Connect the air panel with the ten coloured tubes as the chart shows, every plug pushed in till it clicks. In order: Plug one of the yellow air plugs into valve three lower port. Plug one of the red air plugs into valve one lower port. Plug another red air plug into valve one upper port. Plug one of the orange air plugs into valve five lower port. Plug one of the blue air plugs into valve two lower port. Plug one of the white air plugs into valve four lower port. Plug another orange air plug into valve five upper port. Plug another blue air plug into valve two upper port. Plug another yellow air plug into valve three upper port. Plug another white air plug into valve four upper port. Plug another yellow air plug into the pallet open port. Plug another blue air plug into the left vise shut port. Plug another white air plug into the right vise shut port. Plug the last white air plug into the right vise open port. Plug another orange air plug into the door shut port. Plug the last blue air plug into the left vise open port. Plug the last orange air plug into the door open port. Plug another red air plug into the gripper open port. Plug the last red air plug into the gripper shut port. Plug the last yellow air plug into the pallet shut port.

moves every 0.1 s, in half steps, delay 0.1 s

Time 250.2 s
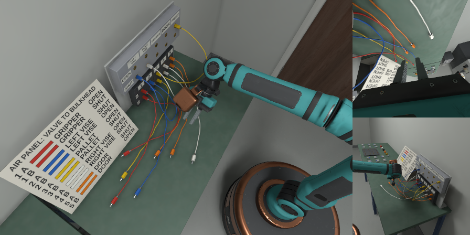C561 R514698346463576446583501444023

R538564410501446496500
R528554420500460498500
R516542436498472498500
R508530453
R502518470
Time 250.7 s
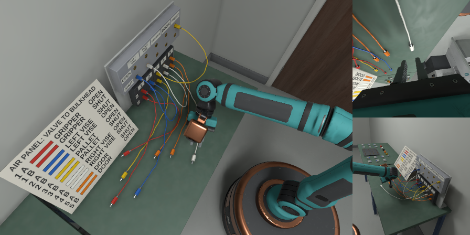C561 R521710328484577438597500475023

R499508484500498500500
hold
hold
hold
R500516492500504500500
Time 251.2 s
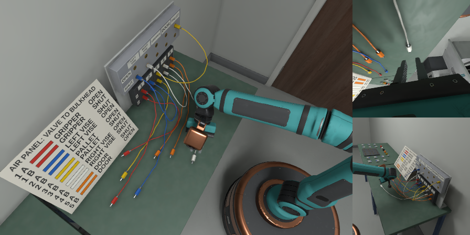C561 R521712325485577437597500477023

R497534485500508500500
R496548483500510500500
R497550485500510500500
R498544489
R499534494
